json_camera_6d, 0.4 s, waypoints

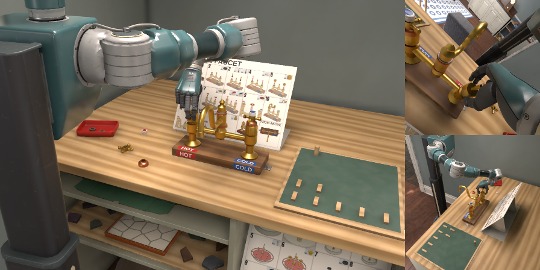R -30 -72 1275, -2 90 44, -19 43 -88, 42, tips 15 18 124, 24 75 126, 6 75 125, -10 40 66, -21 39 60. Base. Camera 1512, 2 -89 -45
{"arm": {"position": [-0.030, -0.072, 1.275], "rotation": [0.981, 0.099, -0.168, -0.194, 0.428, -0.883], "gripper": 0.042, "thumb": [0.015, 0.018, 0.124], "index": [0.024, 0.075, 0.126], "middle": [0.006, 0.075, 0.125], "ring": [-0.010, 0.040, 0.066], "little": [-0.021, 0.039, 0.060]}, "base": [0.000, 0.000, 0.000]}

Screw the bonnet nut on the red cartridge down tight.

{"arm": {"position": [-0.030, -0.072, 1.276], "rotation": [0.981, 0.097, -0.170, -0.196, 0.428, -0.882], "gripper": 0.031, "thumb": [0.015, 0.020, 0.124], "index": [0.024, 0.065, 0.126], "middle": [0.006, 0.069, 0.125], "ring": [-0.010, 0.040, 0.066], "little": [-0.021, 0.039, 0.059]}, "base": [0.000, 0.000, 0.000]}
